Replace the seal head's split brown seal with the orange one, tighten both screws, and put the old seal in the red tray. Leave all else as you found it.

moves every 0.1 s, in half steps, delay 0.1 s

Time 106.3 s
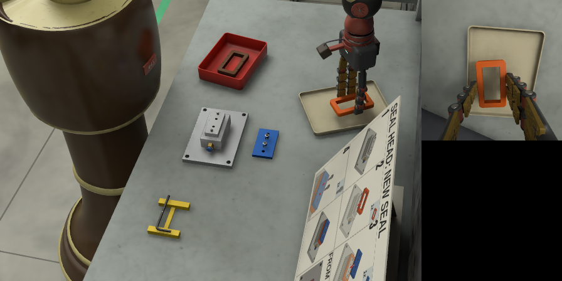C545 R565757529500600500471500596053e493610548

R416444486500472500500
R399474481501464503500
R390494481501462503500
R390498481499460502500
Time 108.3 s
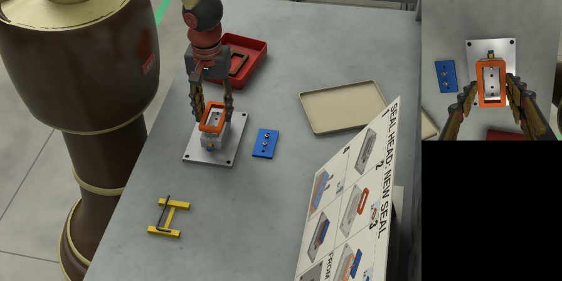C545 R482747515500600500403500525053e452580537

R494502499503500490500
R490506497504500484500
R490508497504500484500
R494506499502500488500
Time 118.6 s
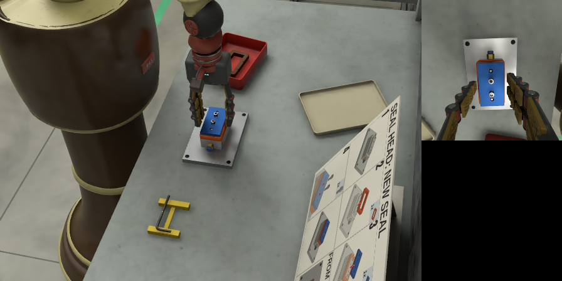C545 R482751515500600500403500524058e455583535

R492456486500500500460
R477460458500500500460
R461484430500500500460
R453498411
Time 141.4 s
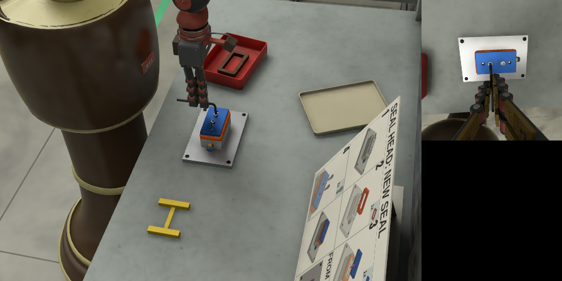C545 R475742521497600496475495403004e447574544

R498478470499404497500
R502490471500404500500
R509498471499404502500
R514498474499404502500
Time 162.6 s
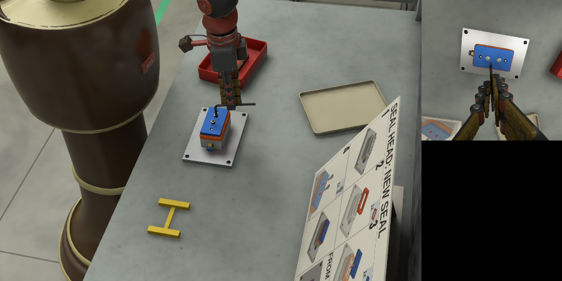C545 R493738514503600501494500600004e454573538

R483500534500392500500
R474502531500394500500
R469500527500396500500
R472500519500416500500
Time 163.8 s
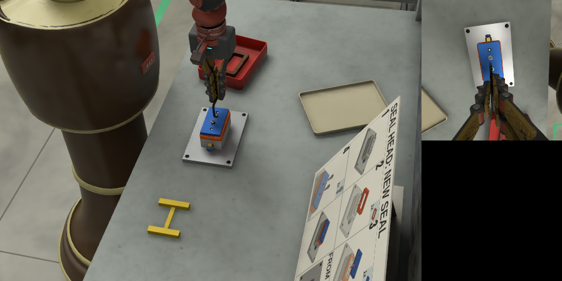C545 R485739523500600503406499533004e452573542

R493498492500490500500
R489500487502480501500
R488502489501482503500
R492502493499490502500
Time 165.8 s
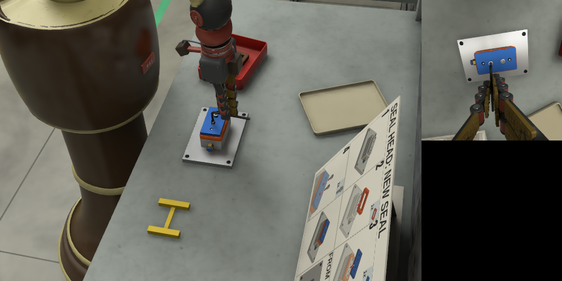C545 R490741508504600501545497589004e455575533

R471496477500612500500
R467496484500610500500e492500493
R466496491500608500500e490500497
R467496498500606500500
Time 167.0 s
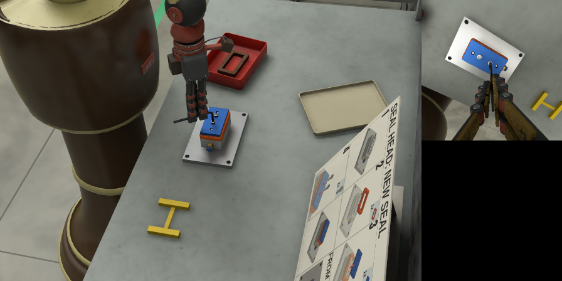C545 R473741510497600496521497402004e447574536

R502494526501586498500
R500482500501500498500
R497476476501422498500
R499484465502392501500
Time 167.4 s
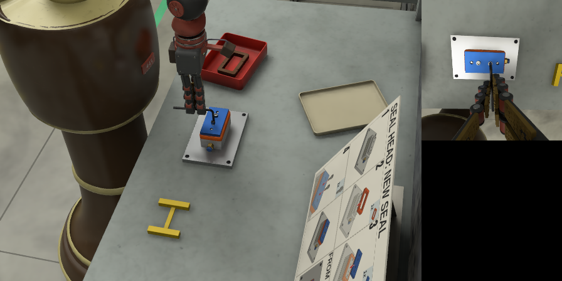C545 R473739513497600497492497400004e445573539

R503494465499388502500
R513498468497388501500
R519498474497390501500
R523496479499392502500
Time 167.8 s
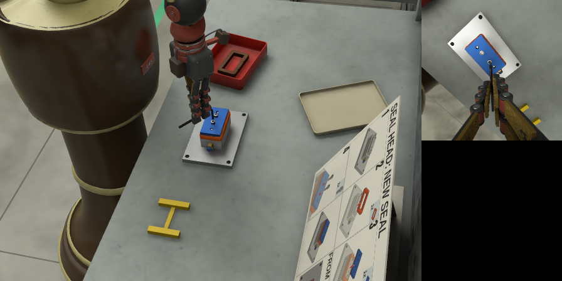C545 R475738505500600496569497428004e446572535

R527496485499394502500
R530496491500394500500
R533496498500392500500
R535496503498390499500
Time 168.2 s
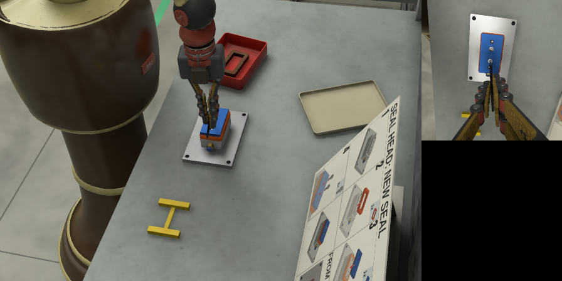C545 R481738502502600497599498490004e449572531

R534498512498388499500
R532496520500386500500
R529496527500386500500
R522498535500386500500
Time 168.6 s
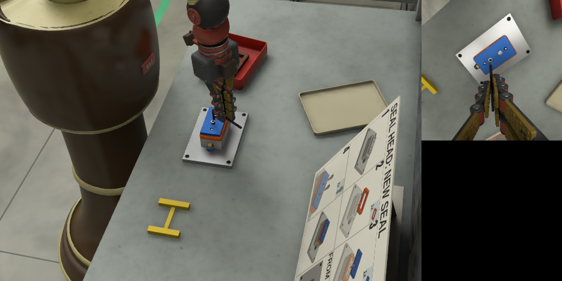C545 R489738505504600499566498575004e453573532

R516498538500384500500
R506498542500384500500
R497498544500386500500
R486498542500386500500
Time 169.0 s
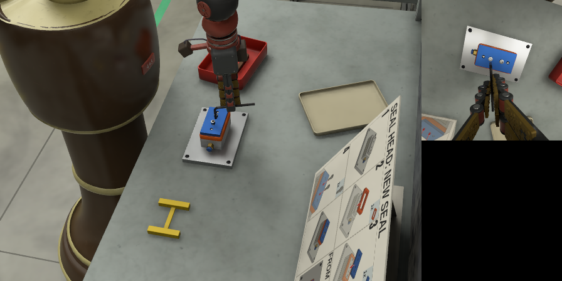C545 R492739514503600502485498599004e455574536

R478500540500386500500
R470500534500386500500
R465500526500386500500
R458498518500386500500
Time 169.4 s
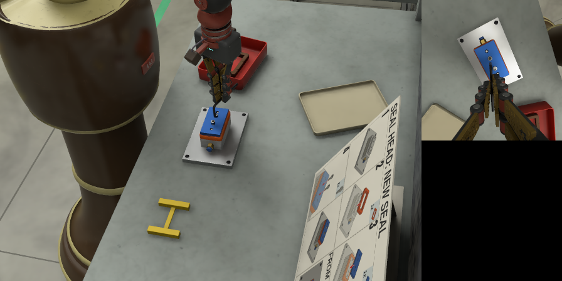C545 R488739522500600504415498552004e453573541

R454500509499388502500
R461498501499408502500
R473498499499438502500
R487498499500466500500
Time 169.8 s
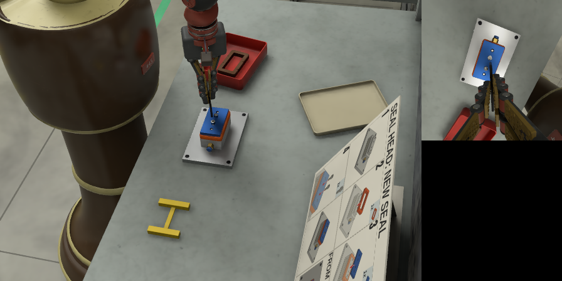C545 R479739523497600502402498481004e450572542

hold
R498496499
hold
hold
R499500493500496500500
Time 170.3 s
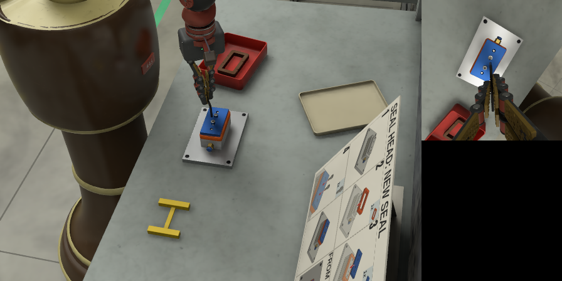C545 R478739523497600502404498472004e449572542

R499502486499492502500
R499502486499494502500
R499500490500496500500
R497502496
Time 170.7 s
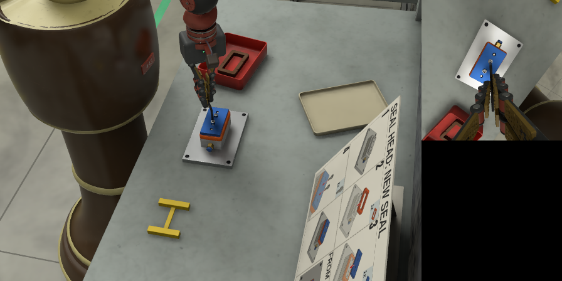C545 R479740521496600502405497468004e450573541

R497502501498498499500
R499504502498502499500
R502504501500508500500
R500504500
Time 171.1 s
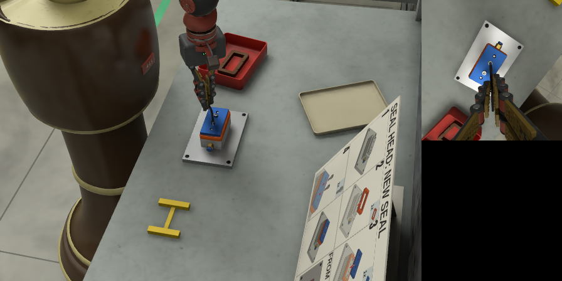C545 R479741521496600501406497467004e450574541

hold
hold
R513498501500550500500
R530496500501600498500
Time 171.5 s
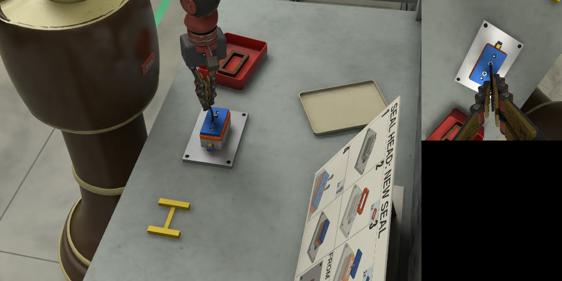C545 R479742521496600502405497470004e451574540

R535496494501618498500
R533496486499618497500
R528496479499618497500
R524496472499618497500
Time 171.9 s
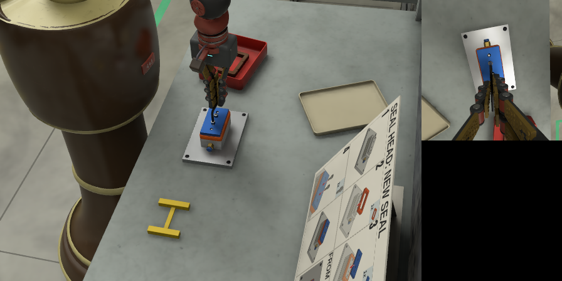C545 R486742520498600504412497548004e454575539

R516496467498618499500
R509496464500618500500
R500496463500618500500
R492496464498618499500
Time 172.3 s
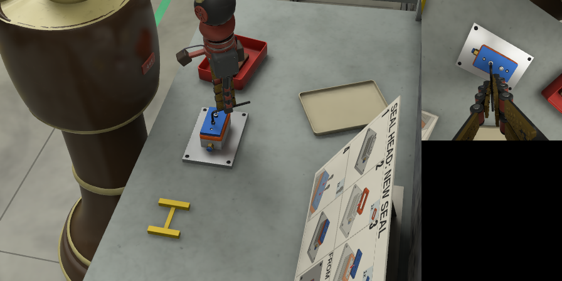C545 R490742514502600504472497596004e455576535

R484496466498618499500
R478496470500616500500
R472496476500614500500
R469498481500612500500
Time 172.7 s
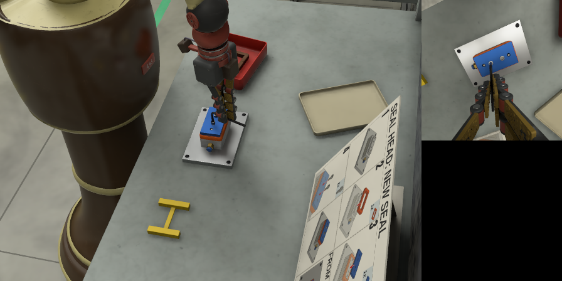C545 R489741507505600501557497582004e454575531

R466498488500610500500
R464498494502608501500
R465498501500606500500
R468496508499602502500
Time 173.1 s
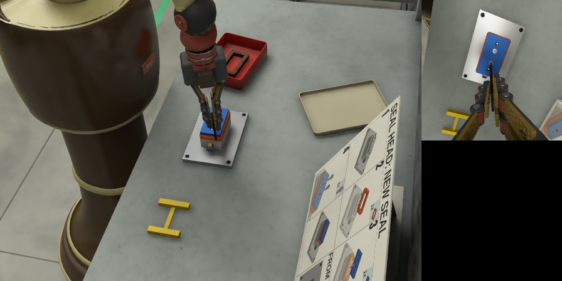C545 R481742503504600497600496502004e452574529

R470496513499602502500
R473498520502602501500
R476498523501604498500
R482498529501608498500
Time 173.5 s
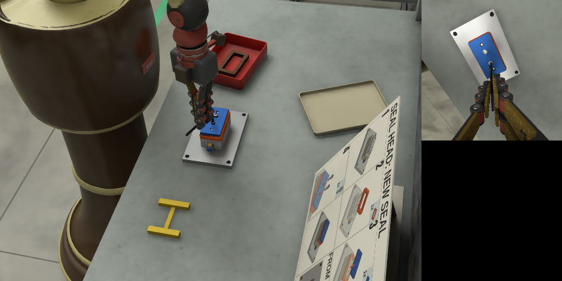C545 R475742506500600495573497432004e448574533

R487496532501612498500
R494496536501614498500
R500494530501600498500
R500486504501522498500
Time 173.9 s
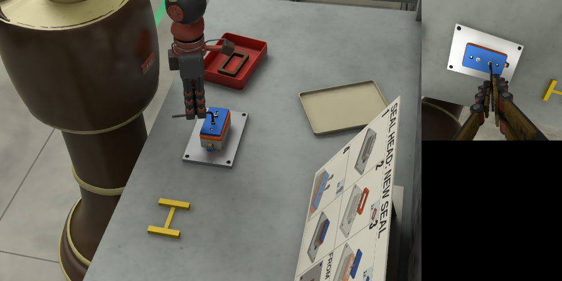C545 R472742512497600496498496400004e445575539

R498476478502436501500
R498480467502398501500
R502492467501392503500
R510498469499394502500
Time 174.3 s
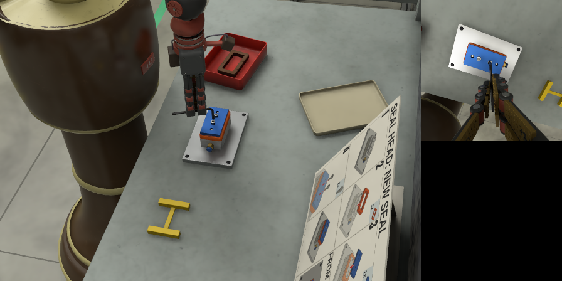C545 R473739511497600496513497401004e444572538

R516498475500396500500
R520496479500396500500
R525496484498398499500
R529498489498398499500
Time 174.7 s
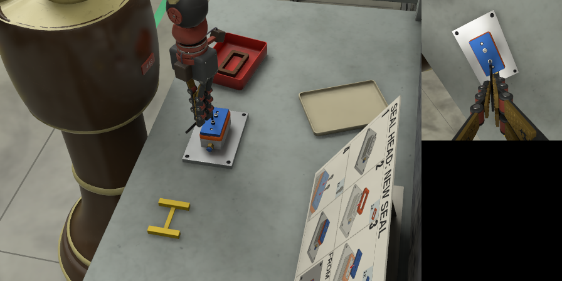C545 R477739504500600496585497448004e447572533

R532498495500394500500
R534496500500392500500
R536496509500390500500
R533498518499388502500
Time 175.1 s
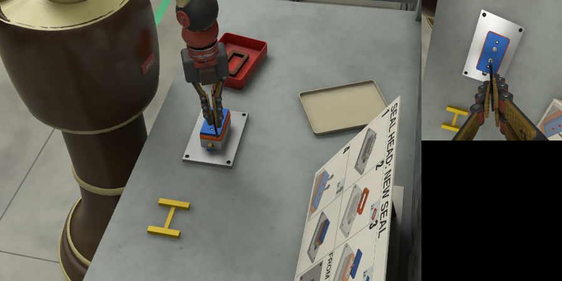C545 R483739502503600497599497514004e450573531

R529498525500386500500
R526496532500384500500
R517496539500382500500
R511498542500382500500
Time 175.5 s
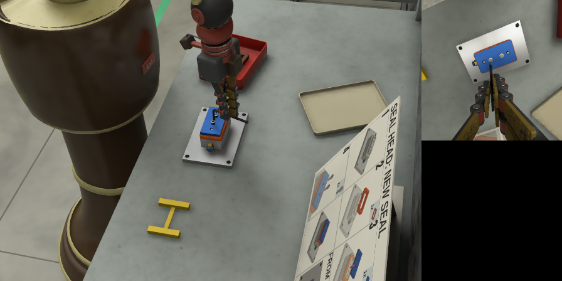C545 R490739506503600501554498584004e454574534

R500498546500382500500
R489500544500382500500
R481498540500382500500
R471500536502382501500
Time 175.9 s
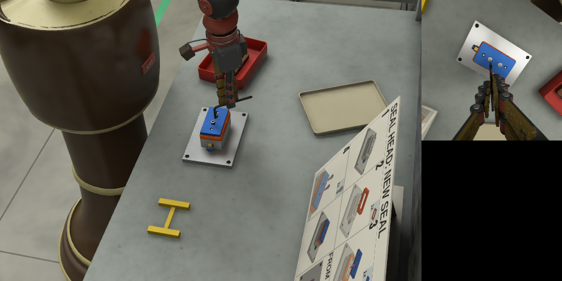C545 R492739517501600503458498591004e454574539

R463500530502382501500
R456500522500382500500
R454498509500382500500
R450498500499386502500
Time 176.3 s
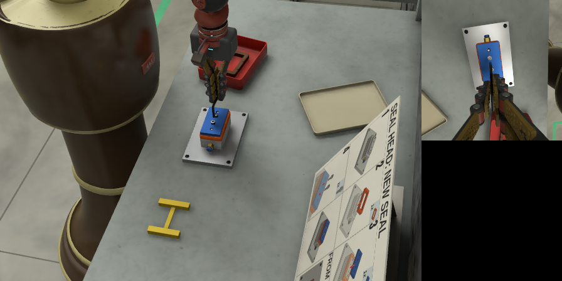C545 R485739523498600503403497524004e452573542

R465498497499422502500
R487498499499468502500
hold
hold
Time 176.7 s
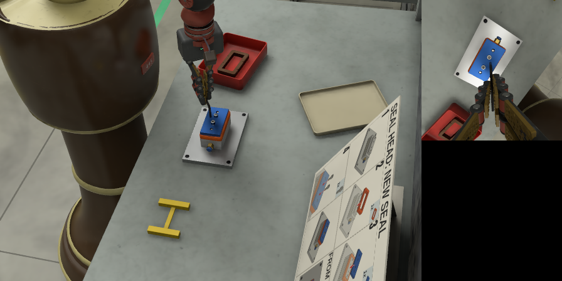C545 R477740523496600501406497467004e450572543

hold
hold
R496496500501500498500
hold
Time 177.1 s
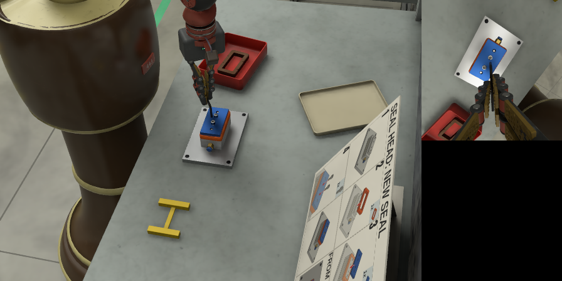C545 R478740523496600501406496467004e450572543

hold
R499498493500494500500
R500500484500488500500
R500502484502490501500
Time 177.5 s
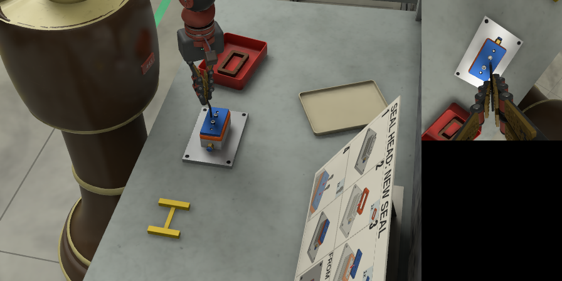C545 R478740523496600502406497465004e449572542

R499502490
R496502498500498500500
R497504501498498499500
R499504502498502499500
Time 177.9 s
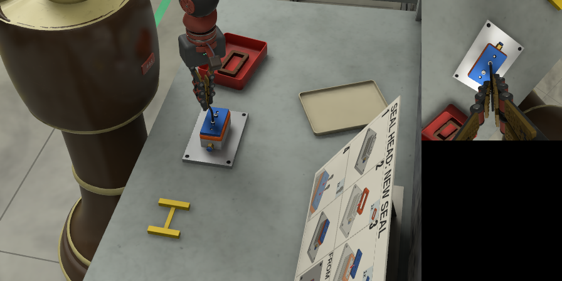C545 R478741520496600502408497461004e450573540

R501504503500508500500
hold
hold
hold
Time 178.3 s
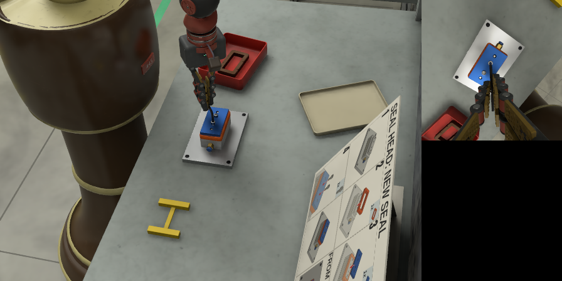C545 R478742521496600502407497464004e451574540

R512498502500550500500
R530496503500600500500
R536496497500616500500
R534496489499618497500
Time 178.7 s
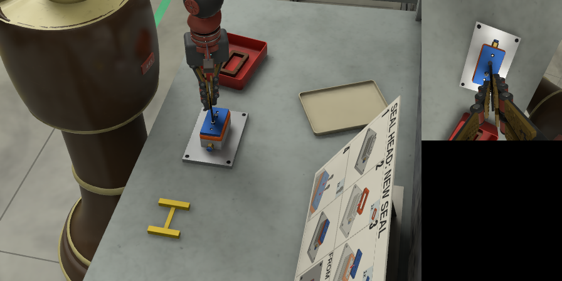C545 R482742521496600503400496499004e453575540

R528496481499618497500
R523496474499618497500
R516496470499618497500
R511496467498616499500
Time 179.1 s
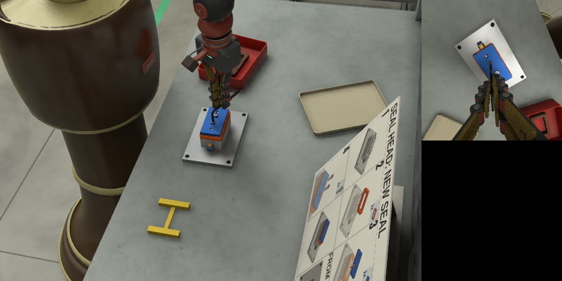C545 R489742518500600505437496577004e454576537

R501496464500616500500
R495496463500618500500
R485496465500618500500
R479496468500616500500
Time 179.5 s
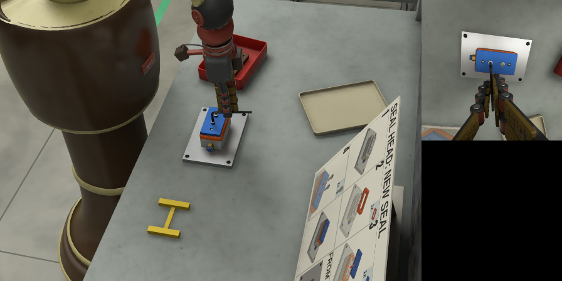C545 R491742511504600503509496600004e455576533

R473496474500614500500
R469496481499612502500
R466498488501608503500
R467498493502604501500
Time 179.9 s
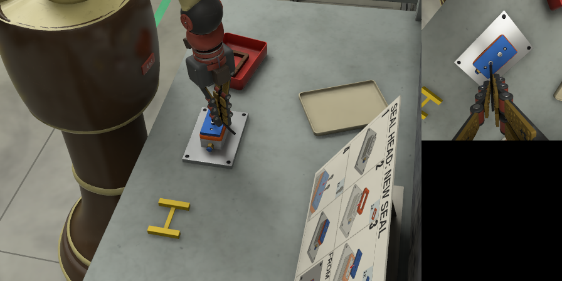C545 R486742504506600499582496557004e453574530

R466498500502602501500
R467496507500600500500
R469496510500600500500
R473496517502600501500
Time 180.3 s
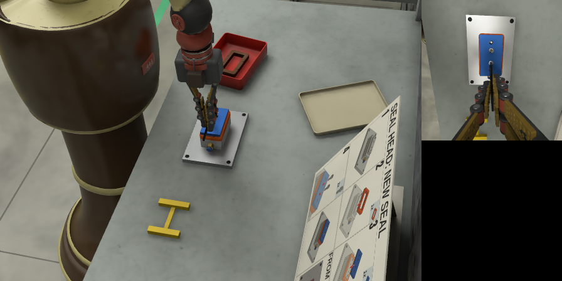C545 R479742503503600495596496473004e451573530

R475496521503602499500
R481496526501604498500
R484496530501606498500
R491496534503610499500
